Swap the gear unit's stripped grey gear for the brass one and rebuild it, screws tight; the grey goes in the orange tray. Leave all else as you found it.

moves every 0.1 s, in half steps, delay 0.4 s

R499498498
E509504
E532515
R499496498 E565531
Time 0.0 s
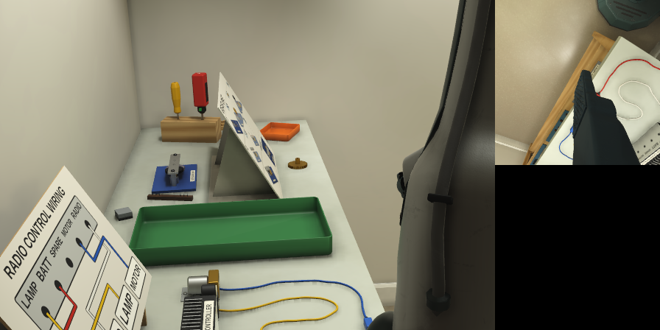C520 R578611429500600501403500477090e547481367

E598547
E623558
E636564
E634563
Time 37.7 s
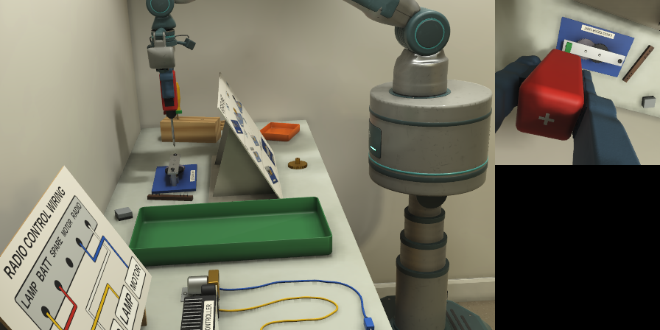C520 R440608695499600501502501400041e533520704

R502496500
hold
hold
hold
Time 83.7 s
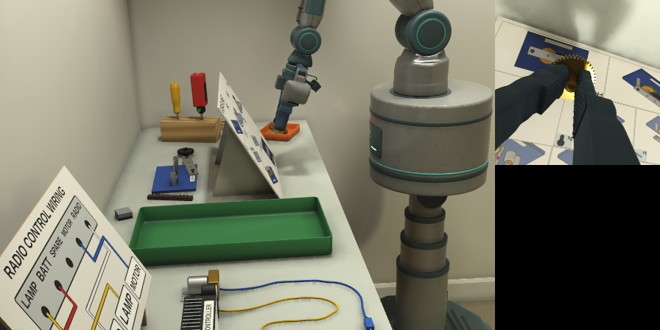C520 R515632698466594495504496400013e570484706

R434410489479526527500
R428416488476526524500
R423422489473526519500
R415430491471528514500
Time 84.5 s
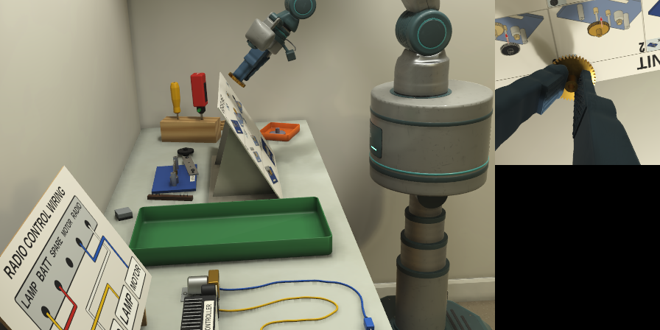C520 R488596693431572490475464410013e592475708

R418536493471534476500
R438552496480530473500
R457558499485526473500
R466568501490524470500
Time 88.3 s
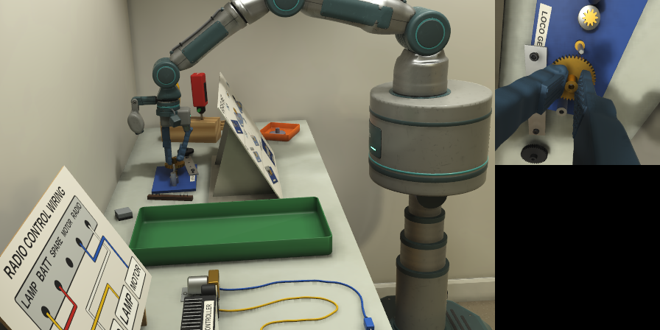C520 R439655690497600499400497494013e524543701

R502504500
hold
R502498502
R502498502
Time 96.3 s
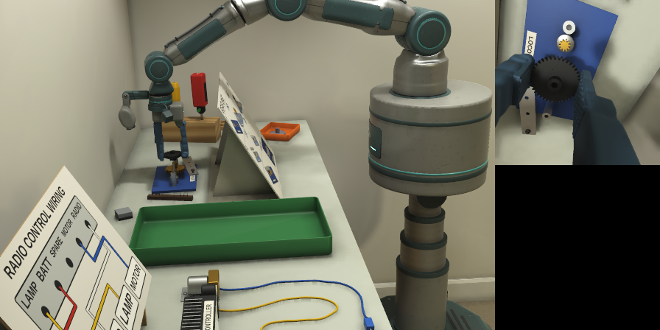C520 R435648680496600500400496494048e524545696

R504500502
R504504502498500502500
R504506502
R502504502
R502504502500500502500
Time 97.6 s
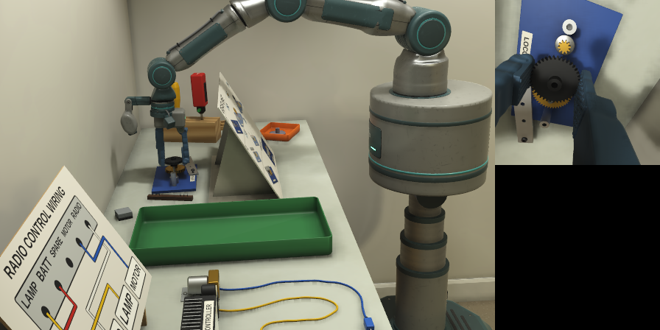C520 R435653680494600499400494494048e524545696

R502508500
R504508500
R504508500
R502508500
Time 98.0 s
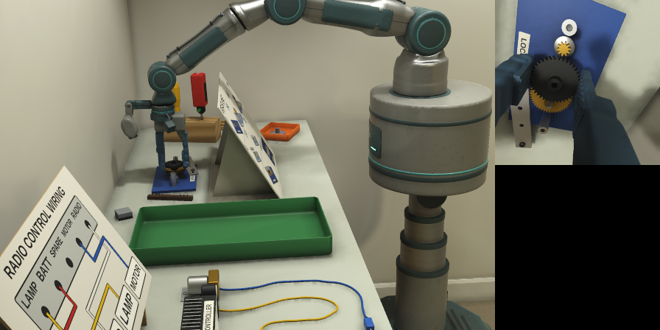C520 R435656680494600499400494493048e523547696

R502510500
R502508500
R502504500
hold
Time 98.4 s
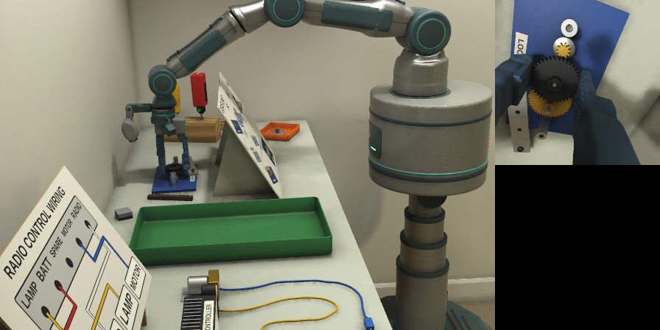C520 R435658680494600499400494493048e523549696

hold
R502500500500500500513
hold
hold
hold
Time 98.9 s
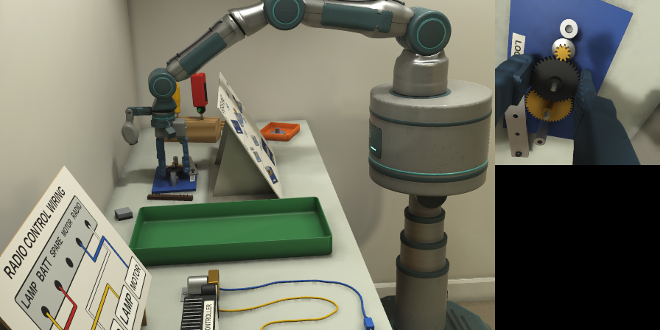C520 R435660680495600499400495493048e522551696

hold
hold
R502488502
R500474502
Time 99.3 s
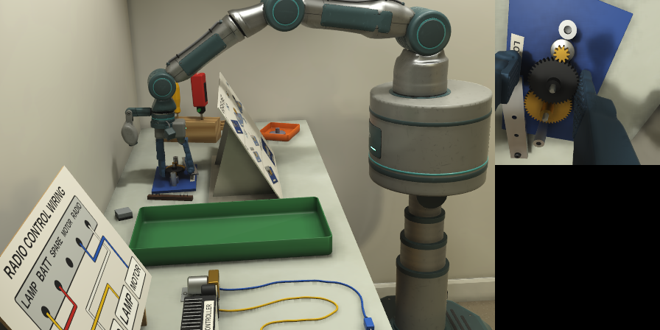C520 R435660680495600499400495493061e522551696

R502458506500500500477
R505446514500498500500
R514442533500494502500
R524446560498488502500
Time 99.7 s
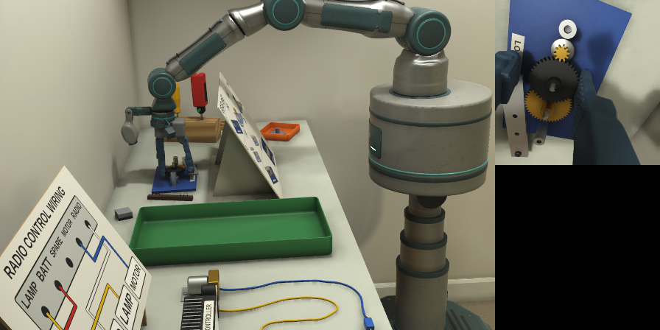C520 R435659680495600499400495493061e522551696

R527462581498488502500
R520484593500490502500
R516506595502490502500
R517524590502490500500
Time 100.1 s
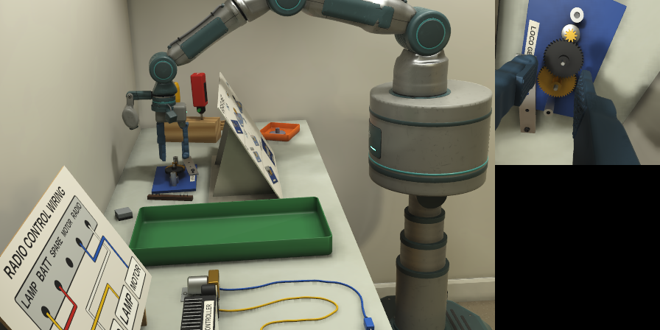C520 R436648685494600499401493490038e524542698

R518538572500490500500
R517548548500492502500
R513546525502496502500
R508538510502498500500
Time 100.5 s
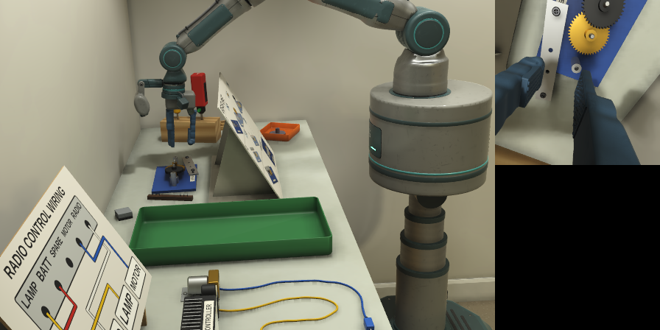C520 R440647705492600498402492482038e527532709

R502524500
R500510498
R502500499
hold
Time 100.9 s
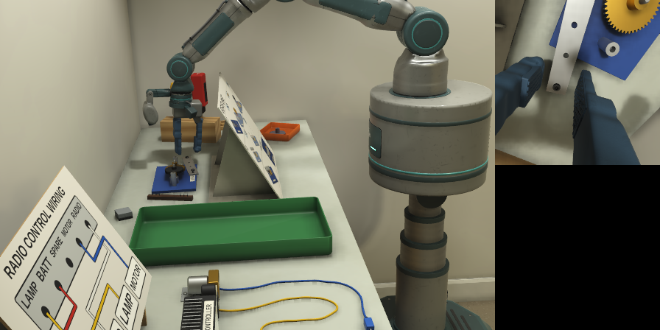C520 R443656714491600498403491477038e526535715

hold
hold
R504506501
R505516503500502500500
R505522503
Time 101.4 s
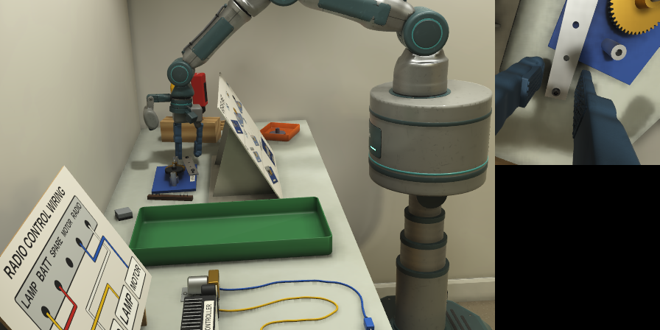C520 R443659714492600498403491477038e525537715

R504520501
R504514499
R506510499
hold
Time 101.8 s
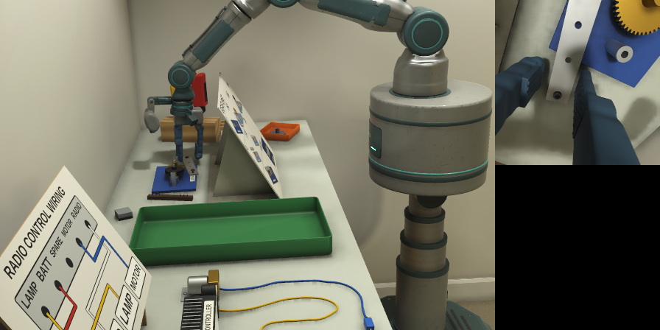C520 R443661715492600498403492477038e524538715

hold
hold
R502496500500500500462
hold
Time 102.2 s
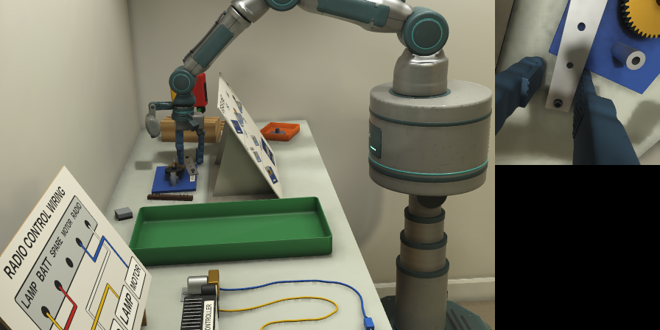C520 R444666715492600498403492478038e524540715

hold
hold
hold
hold
R502484500
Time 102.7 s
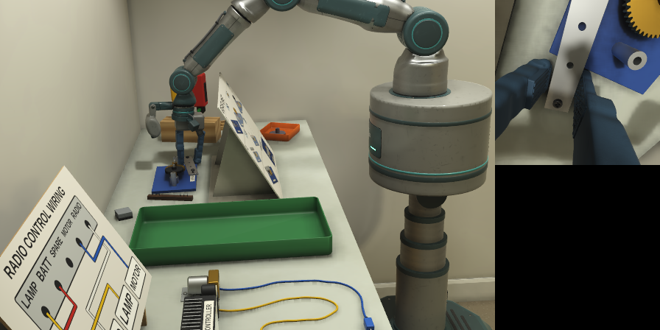C520 R444665715492600498403492478028e524540715

R502466500
R502448500
R503440497
R499448485500504500500
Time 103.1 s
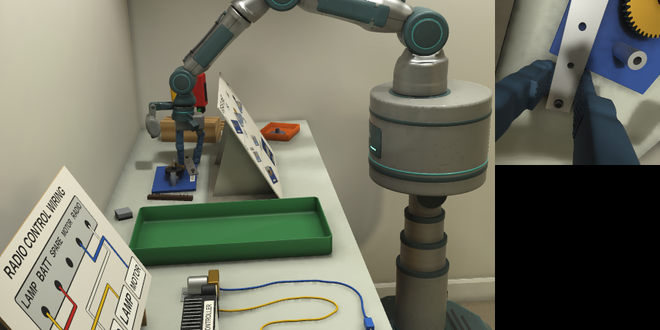C520 R444665715492600498403492478027e524540715

R494462474500506500500
R487480456500510500500
R481492443500514502500
R480500440500514502500
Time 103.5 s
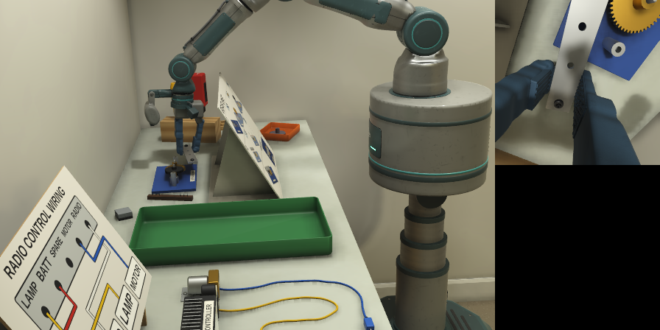C520 R444655714491600498403491478027e526534715

R480500442498514502500
R485500454498510502500
R491498469500508502500
R497498484
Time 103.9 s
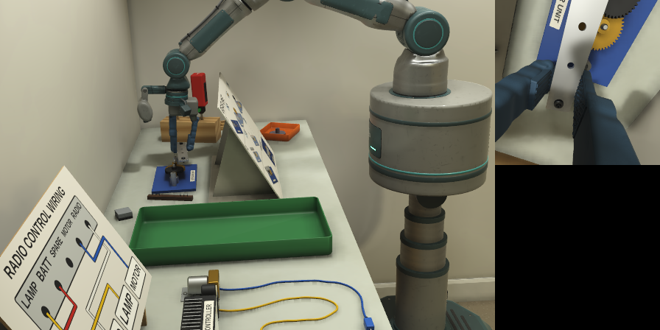C520 R440652704491600499401491486027e526533710

R500498494
hold
hold
hold
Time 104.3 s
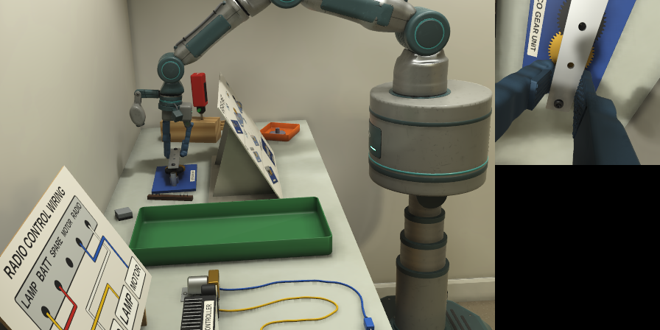C520 R437652696490600499401490493027e525537705

hold
hold
R502496502
hold
hold
R504496502
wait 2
R502498500
hold
